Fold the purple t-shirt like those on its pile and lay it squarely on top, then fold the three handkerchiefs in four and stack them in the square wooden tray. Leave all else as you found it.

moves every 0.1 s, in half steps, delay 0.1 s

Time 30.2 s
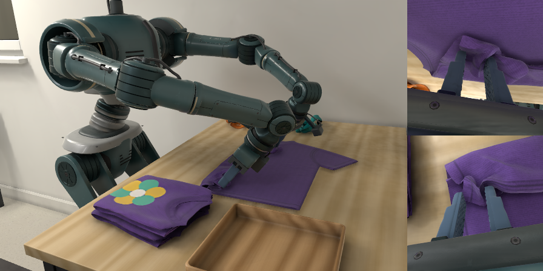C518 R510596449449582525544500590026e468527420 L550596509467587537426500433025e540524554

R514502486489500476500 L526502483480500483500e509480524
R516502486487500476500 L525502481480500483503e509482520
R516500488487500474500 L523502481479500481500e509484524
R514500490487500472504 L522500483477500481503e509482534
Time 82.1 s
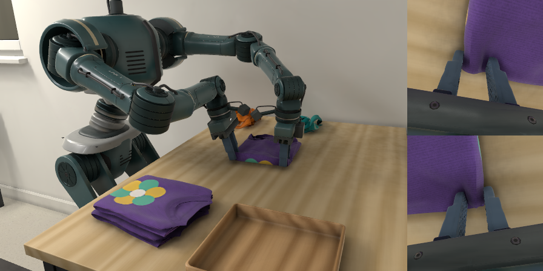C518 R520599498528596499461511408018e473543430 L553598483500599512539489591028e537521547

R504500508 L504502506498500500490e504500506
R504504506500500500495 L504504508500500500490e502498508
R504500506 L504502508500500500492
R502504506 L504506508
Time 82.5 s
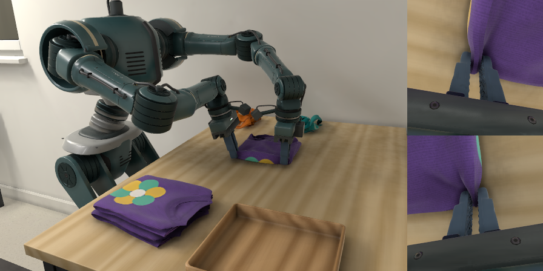C518 R521598499528596499461511409008e474542431 L554597484500599512539489591009e537520548

hold
hold
R500502502
hold
R502504504
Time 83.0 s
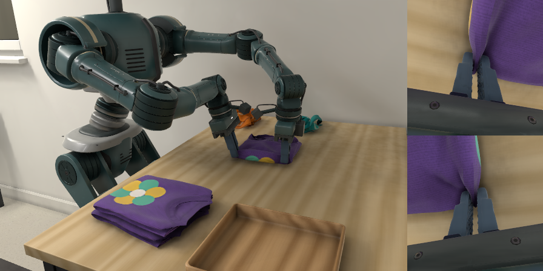C518 R521598500528596499461511408008e474542432 L554598484499599511539490591008e538521548

hold
hold
hold
hold
hold
hold
hold
hold
R500504500
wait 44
R500488504500500502500 L504492508500500500500
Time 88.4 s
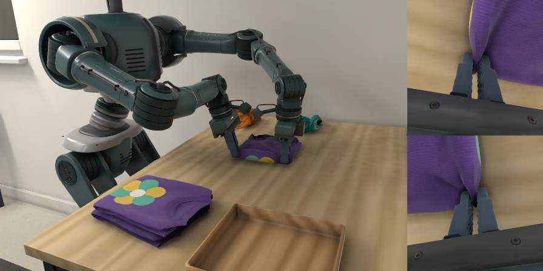C518 R521598500528596499461511408008e474542432 L554598485499599511539490592008e538520548

R502472506498500502500 L506476510
R504462508 L506464510498500502500
R502456508498500502500 L506456508
R502454508498502502500 L504454506498502500500
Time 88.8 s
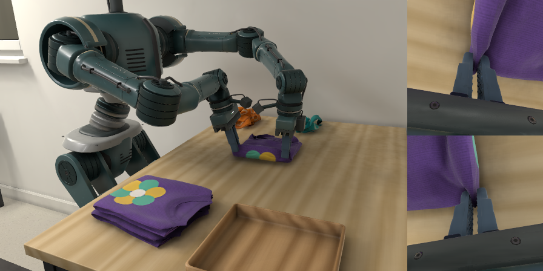C518 R522592501527596498461509408007e477538433 L555592486498599510539491592008e539517552

R502456508 L504454508498502500500
R504454510498500500500 L504452508
R504450510496500500500 L504452508498500502500e502468516
R504448510 L506448508496500502500
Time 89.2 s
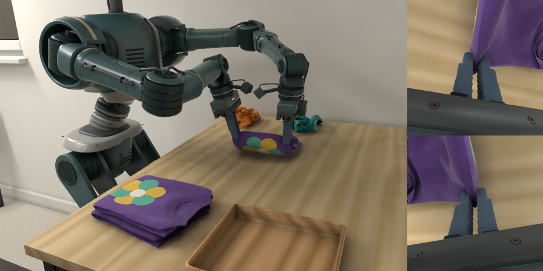C518 R522582503527596496460508408007e480533436 L556582488498600509540492591008e540511555

R504446510498500502500 L506444510496500502500
R506442512496500502500 L504442512496500502500
R506438514496500502500 L506440512
R506436514496500502500e517454520 L506438514498500502500
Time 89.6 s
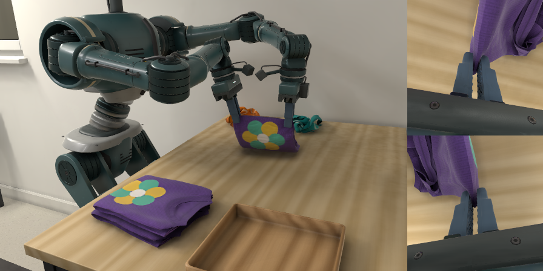C518 R523570505526596494460505408007e483526439 L557570490497600506540496591008e541505560

R506436514e514434518 L506434512496500502500
R506436512496500502500e510436516 L506436512e502484512
R504436510e508436518 L504438510496500502500e496470514
R502442508496500502500e502434514 L504442508
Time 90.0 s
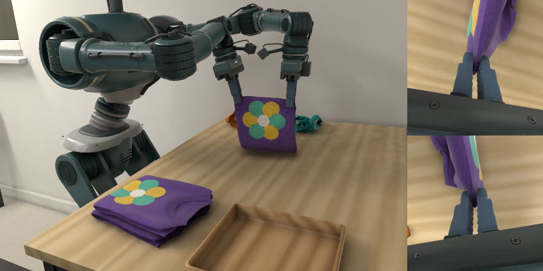C518 R525556508524597491460502408007e486513443 L558556493496600504540498591008e541500564

R502444504e496430510 L504442506496498502500
R502446500498494500500e492438504 L504446504496494502500
R500448492496488500500e490454498 L506448502498488500500
R500450484496486502500e488468490 L506450500498486500500
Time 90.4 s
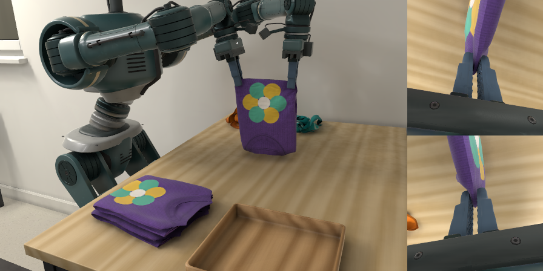C518 R525544508524597490463499407007e484500444 L559544494495600501538501593008e539494565

R499452478498484502500 L506454498498486502500
R501460476498484500500e484472482 L508462498496484502500
R501472474496484500500e479466481 L508470498496484500500
R501480474496480500500e479476479 L508480498496478500500
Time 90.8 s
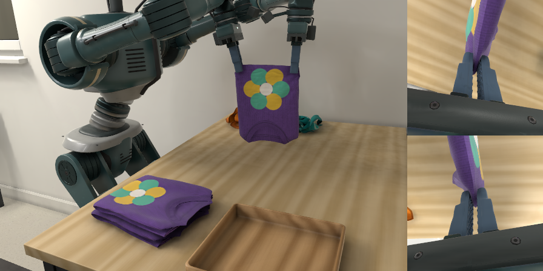C518 R525535504524597491474497404007e481494441 L561535494494600498527503596008e538491565

R501486470496474500500 L506488498498474500500
R503490466498470500500 L506490498498472500500
R505492464498470500500 L506490498498470500500
R505494460496470500500 L506492498496470498500
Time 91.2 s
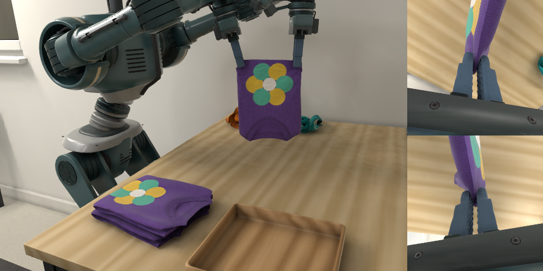C518 R526532497526596493493495400007e477494434 L562532493495600495508505600008e538490565

R505494458496472500500 L504494498496470498500
R507494458496472500500 L504494500496470500500
R509494458496470500500 L504496500496470500500e500492506
R509496458496470498500 L504496498498470500500
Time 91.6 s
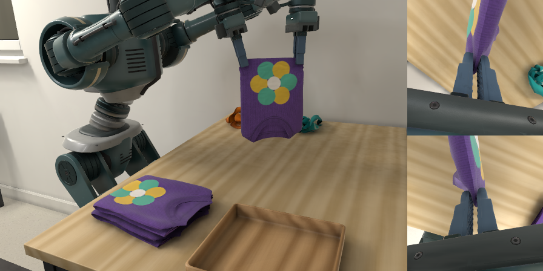C518 R527531488527596497515492401007e473496428 L563530493497600491485508599008e538489567

R509496458496470498500 L502496498498472500500
R509498460496470500500 L502498498496472500500
R511498462496472500500 L502498500496470500500
R511498466496472498500 L500498502498470498500e496490510
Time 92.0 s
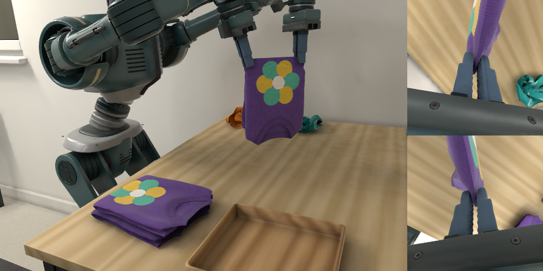C518 R529530479527596500536490407007e468498422 L564530493499599489465510593008e538488568

R511498466498472498500 L500500500498472498500
R513500466498474498500 L498500498498474498500
R513502468498474498500 L498500498498474498500
R513500470496472498500 L496500496498472498500
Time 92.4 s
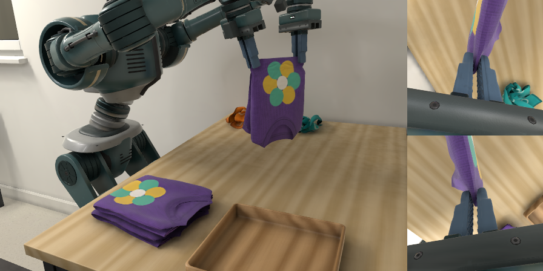C518 R532530472528596504554488416007e465501419 L563530492502599487446512583008e537486570

R515498470496472498500 L494500496498472498500
R515500470498474498500 L492500496498474498500e496488504
R515500468498474498500 L492500494496474498500e494484504
R515500470496472498500 L490498494498472498500e494488502
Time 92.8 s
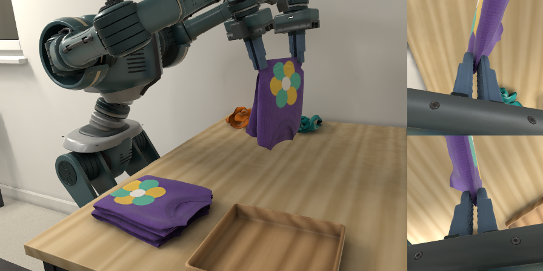C518 R535530466528595509569486429007e464503417 L562530492507599486431514571007e536484571

R517500472496472498500 L490500494498472498500e496492500
R519500471498474498500 L490500494498474498500e496490500
R517500474498474498500 L490500494498476498500
R510500484498484498500 L492500496498484498500
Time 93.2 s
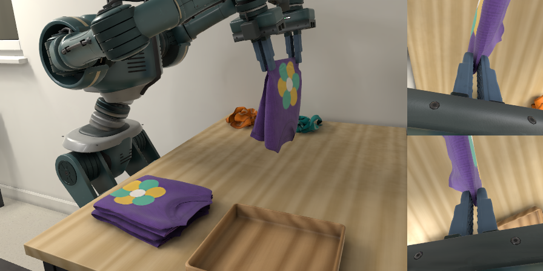C518 R539530459528595513582484445007e464504416 L560530490511598486418517555007e535482571

hold
hold
hold
hold
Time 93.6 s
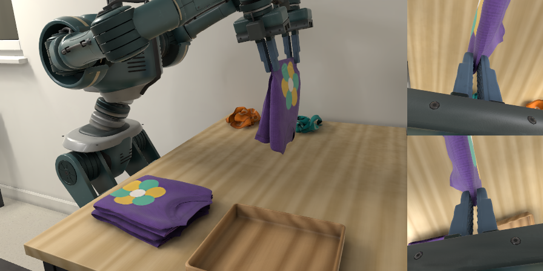C518 R540530458528595513584483449007e464504416 L559530490512598486416518551007e535482571

hold
hold
hold
hold
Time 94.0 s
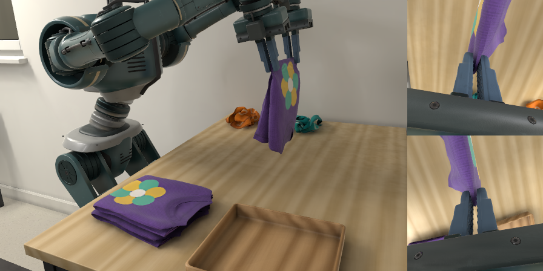C518 R540530458528595513584483449007e464504416 L559530490512598486416518551007e535482571

hold
hold
hold
hold
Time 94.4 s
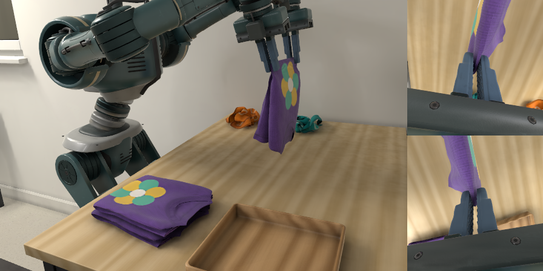C518 R540530458528595513584483449007e464504416 L559530490512598486416518551007e535482571

hold
hold
hold
hold
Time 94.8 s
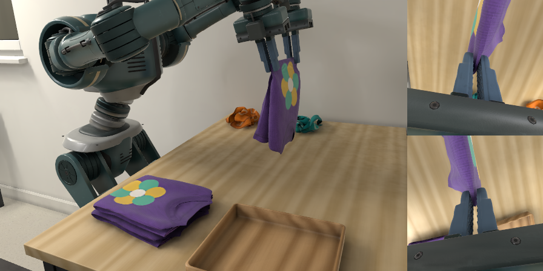C518 R540530458528595513584483449007e464504416 L559530490512598486416518551007e535482571

hold
hold
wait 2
B499498500
B497494500
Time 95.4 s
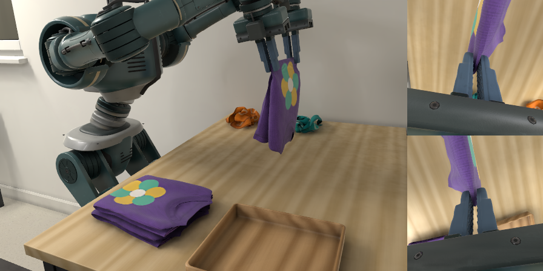C518 R540530458528595513584483449007e463504416 L559530490512598486416518551007e535482571

L500498500 B495490500
B494486500
B493483500
B491479500
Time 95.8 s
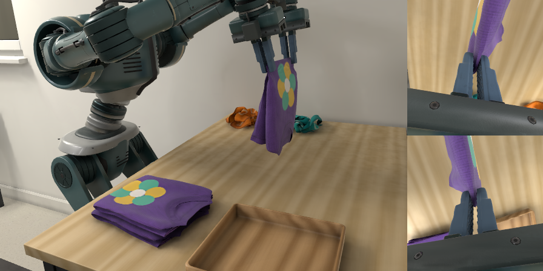C518 R537530456528595513584483449007e460504414 L556530487512598486416518551007e532482568

B489476500
B488473499
B487470499
B486467500
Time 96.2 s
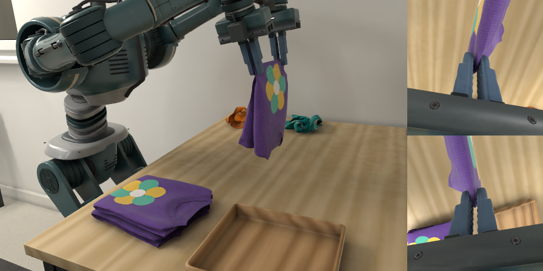C518 R527530447528595513584483449007e449504404 L546530479512598486416518551007e521482559

B485465500
B484464500
B483462499
B483462499
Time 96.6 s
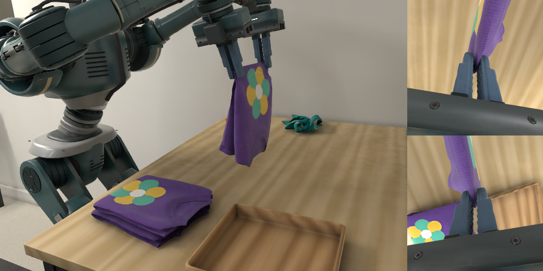C518 R514530436528595513584483449007e436504393 L534530468512598486416518551007e508482548

B483461499
B483461500
B484462500
B484463500
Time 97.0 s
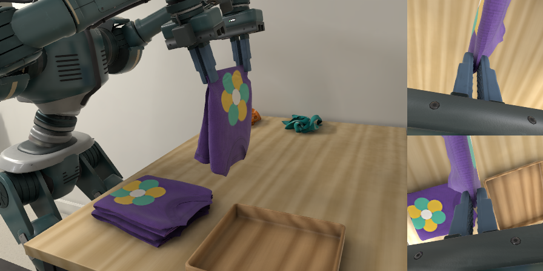C518 R500530424528595513584483449007e422504381 L519530456512598486416518551007e494482536

R502500500 B484464500
B485465499
B486467499
B487469500
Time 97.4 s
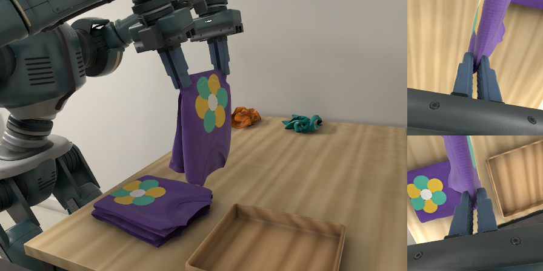C518 R487530414528595513584483448007e409504371 L507530445512598486416518552007e482482525

B488473500
B489476500
B491479500
B492483500
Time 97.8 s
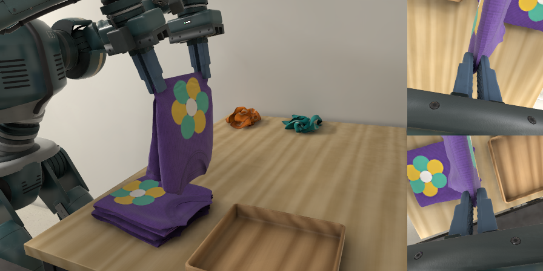C518 R479530406528595513584483448007e402504365 L498530438512598486416518552007e474482519

B494487499
B496490499
B498494500
hold
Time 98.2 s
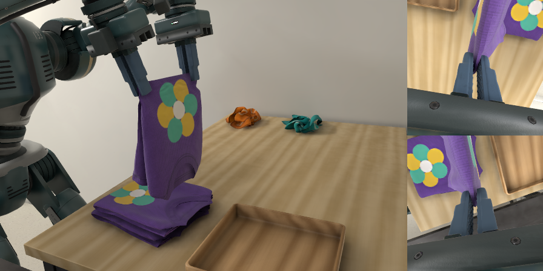C518 R473530402528595513584483448007e397504361 L493530434512598486416518552007e469482515

hold
hold
hold
hold
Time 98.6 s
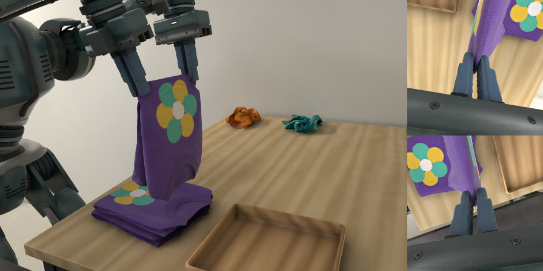C518 R473530402528595513584483448007e396504360 L492530434512598486416518552007e469482514

hold
hold
hold
hold
R533502479498500496500 L533502479498500496500
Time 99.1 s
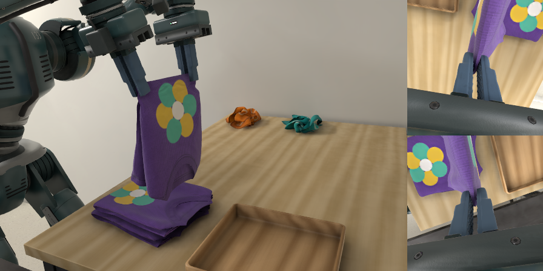C518 R473530402528595513584483448007e396504360 L492530433512598486416518552007e469482514

R565502458496500492500 L565504458496500492500
R575506450494500490500 L575508452494498490500
R567506454494498490500 L567506458494498490500
R557504460492498490500 L557504464494500490500e493512454
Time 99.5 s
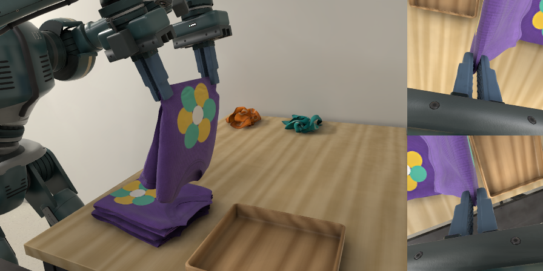C518 R487531393533594510583476449007e401504365 L506531425518597483417524550007e469486504

R551506467492500490500 L551506467494500488500
R543506471494500488500 L543508473494498488500
R533506477494500488500 L533508479494498490500
R522508485494500490500 L522506485494500490500
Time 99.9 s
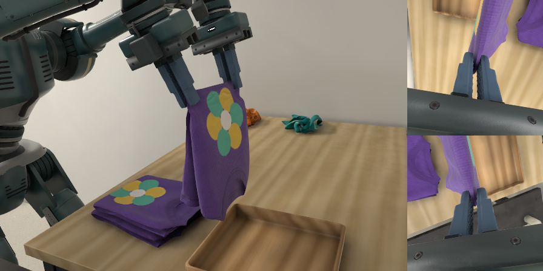C518 R497532387540591506581467451007e404505368 L516532418525594479419532549007e468489497

R514508492494500490500 L514508492494500490500
R506510496 L506510498
R500512498 L502512500
R494516502498500498500 L496514504500500498500
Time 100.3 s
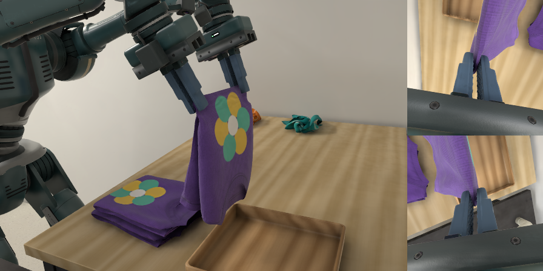C518 R498535386544590504579463452007e404506367 L517535417529593476420537548007e469490498

R488518506 L488518508500500496500
R478522513498500498500 L480522513498500496500
R472526517 L472526517
R469528519500500496500 L469528519498500498500
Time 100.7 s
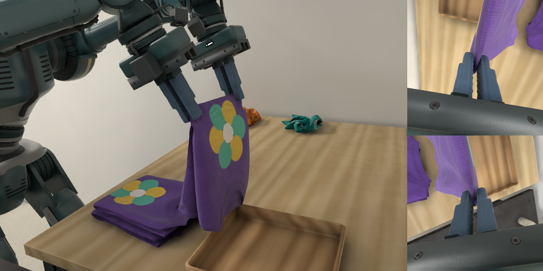C518 R494539388546589502579461453007e400509363 L513539420531592475421539547007e470490504

R467528519498500496500 L467526519498500496500e505490536
R469526519496500498500 L469526519e501488534
R469526519494502500500 L469526519498500496500
R469524519492504500500 L469524519
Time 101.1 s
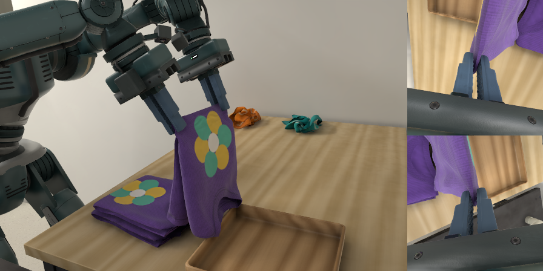C518 R487545392548588500578458453007e396512359 L506545424533591474422542547007e471488512

R467524519490504500500 L467524519498500496500
R465526519492504500500 L467526521498500496500
R465528521492502500500 L465528521498500496500
R463530523494502500500 L463528521498500496500
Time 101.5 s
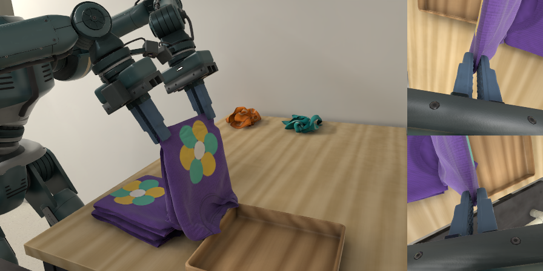C518 R480551396548588493576455454007e393513357 L499551428536589472424545546007e472488517

R463532523496502498500 L461530521498500496500e501498520
R461536523498500496500 L461534523498500496500e498494518
R461538523498500496500 L461536523498500496500
R459538523498500496500 L459538525498500496500
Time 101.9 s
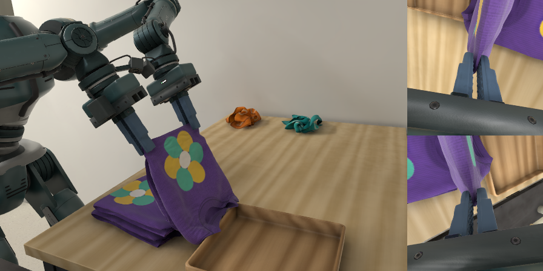C518 R472558401550586490575452455007e390517354 L491558433539587471425549545007e472487521

R459538525 L459540525498500498500
R459540525498500498500 L459542525498500498500
R459540525496500496500 L459540523498500496500
R459542525 L459540523498500496500
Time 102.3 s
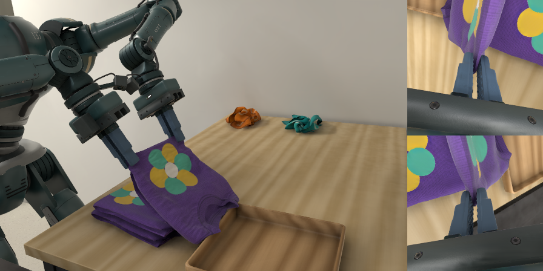C518 R463566406552585489574449456007e387521353 L482566438541586469426551544007e473490524

R459542525498500496500 L459540525498500496500
R461538523498500496500 L461538523498500496500e506514498
R463534521498500496500 L463534521498500496500e504514492
R467532519498500498500 L465532519498500496500e506516494
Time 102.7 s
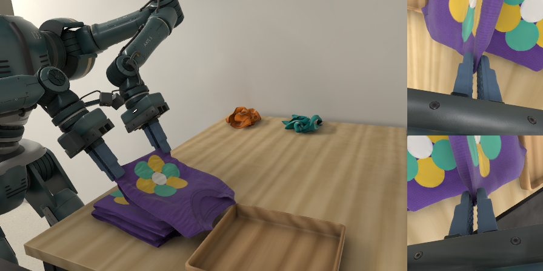C518 R454575411555583487572446457007e386526353 L473575443544584468428554543007e474493523

R469528519498500498500 L469530519
R471526519498500498500 L471526519498500498500
R470524517498500498500 L470522517498500498500
R472522517498500498500e504512504 L472522517
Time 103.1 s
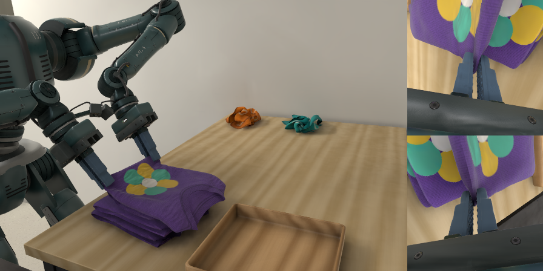C518 R447580415556582486571444457007e386530354 L466580447545583466429556543007e475498522

R476520515498500498500 L476520515500500498500
R478520515 L478520513
R478520513 L478518513
R482516510 L480516511
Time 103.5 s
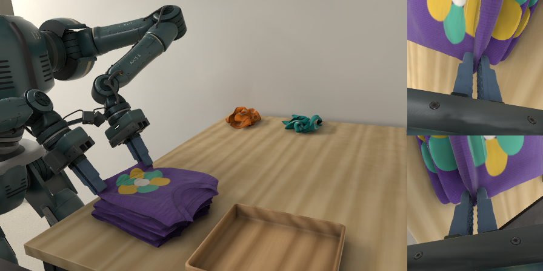C518 R442585418557581485570443458007e387533355 L462584450546582466430557543007e476502521

R484514508 L484514510
R490510506 L492508506
L496504502500500500500
R500500500
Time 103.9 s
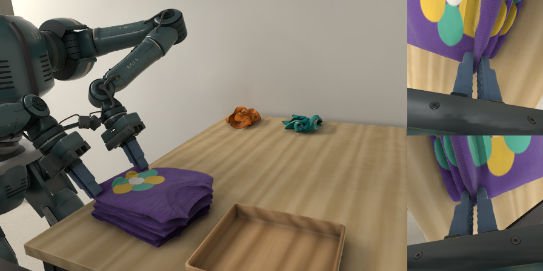C518 R440587420557581485570443458007e387535356 L459586451546582466430557542008e476504520

hold
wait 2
R500500500500500498504 L500502500500500500503
R500502500
R500502500500500500514 L500502502500500500511
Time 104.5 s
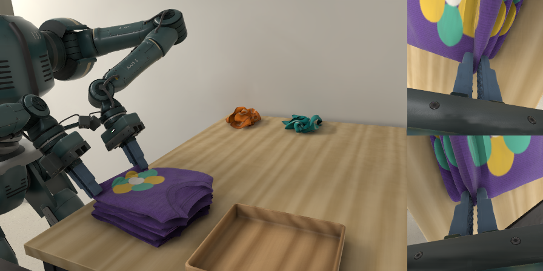C518 R440586419558580485570442458011e387535356 L459587451546582466430557542011e476504520

hold
R500500500
hold
hold
hold
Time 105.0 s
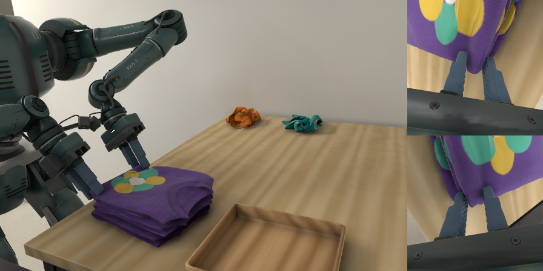C518 R440587419557581485570442458022e387535356 L459587452546582466430557542022e476504520

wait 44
R498498500 L500500500500500500503
R496498502 L496498500
R492494504502500502503 L492494504502500502500
R488490508504500508500 L488490506504500508500
R484486508506500512500 L484486508506500512500e496474508
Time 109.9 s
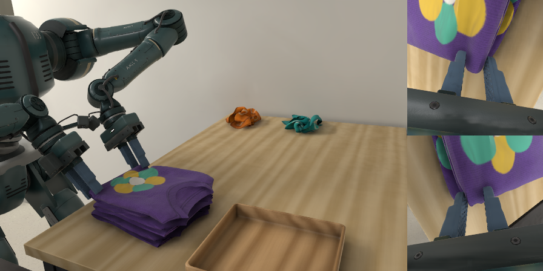C518 R439586420556581486571444457025e387535355 L458586452545583467429556543025e476503520

R480484511508500512500 L480482511506500512500
R482480510508500512500 L482478510506500512500
R486476508506500512500 L486476508508500512500
R492474506506496514504 L492474506508498514505
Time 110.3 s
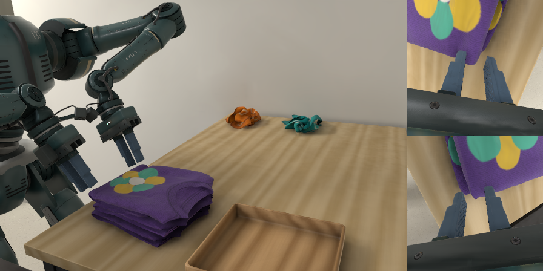C518 R435582422549587491575453454025e387532355 L455582454538588471424547545025e475497523

R498470502508492518500 L498470504510496518500
R502464498509490522504 L502466504511494520508
R502458496509490524500 L504460502511494520500
R504454494509490522503 L506454502511494520503
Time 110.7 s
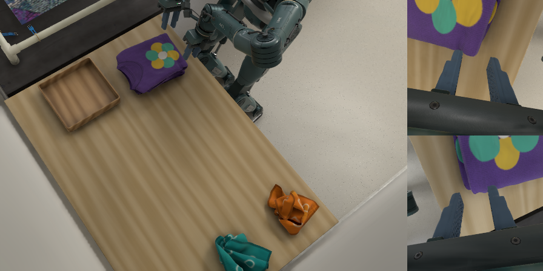C566 R481851517482593468424466445033e441802591 L502851485469594486578534553033e557767436

R490450499516490483500 L498450492514494479500
R487446498516488483504 L497446490514494479504
R484442495516488483500 L493442488515494481500e517480502
R486452496513492486500 L494452489510496485500
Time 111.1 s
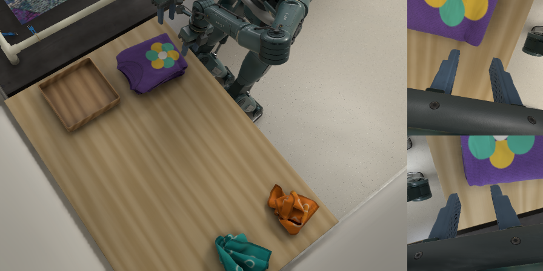C566 R478840517497598478425483436040e440795591 L501840483483598494579517559040e562763436

R494476497 L498476496505498493500
hold
hold
hold
hold
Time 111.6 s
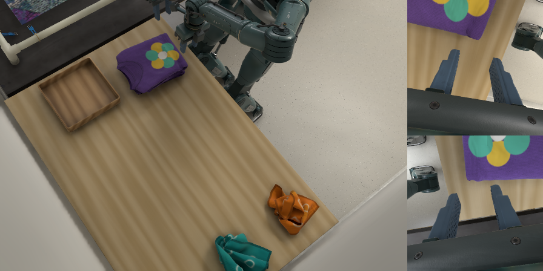C566 R477835516501598483426489433040e440794590 L500835482488599498579511560040e562762436

R500500500
L500502500
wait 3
B503501500
B512506501
